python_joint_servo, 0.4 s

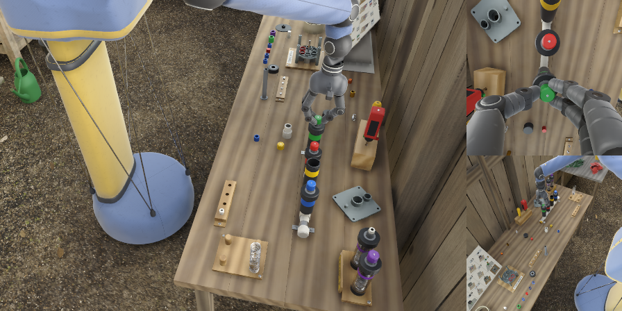R joints 98 38 -118 87 -69 9 -39, 839 -310 209, -3 0 -100, -100 4 3, 11, tips 0 -16 174, 15 16 177, -15 19 177. Torso joints 871. Base. Camera 720 -1337 1019, -11 70 -70, 99 16 0
arm.servo_j([1.716, 0.658, -2.061, 1.510, -1.199, 0.160, -0.679])
arm.gripper.move(0.011)
arm.move_thumb(0.000, -0.016, 0.174)
arm.move_index(0.015, 0.016, 0.177)
arm.move_middle(-0.015, 0.019, 0.177)
torso.move(0.871)
base.move(0.000, 0.000, 0.000)

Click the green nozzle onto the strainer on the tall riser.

arm.servo_j([1.731, 0.665, -2.068, 1.531, -1.192, 0.157, -0.667])
arm.gripper.move(0.000)
arm.move_thumb(0.000, -0.011, 0.173)
arm.move_index(0.015, 0.011, 0.175)
arm.move_middle(-0.015, 0.012, 0.176)
